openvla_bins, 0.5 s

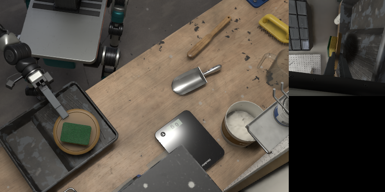R -273 67 1329, 61 78 -9, -11 20 97, 12. Camera 1367, 7 -40 -92

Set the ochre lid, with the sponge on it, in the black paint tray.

127 133 138 142 125 130 0
